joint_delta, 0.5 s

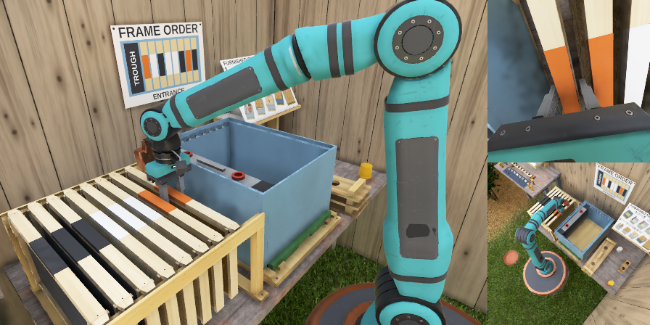R joints -14 6 110 0 64 22, 664 146 253, 0 -1 -100, 14 99 -1, 40. Base. Camera 95 644 716, 50 -75 -44, -83 -55 -1

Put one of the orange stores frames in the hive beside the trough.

R500510518500472500500 B500500500
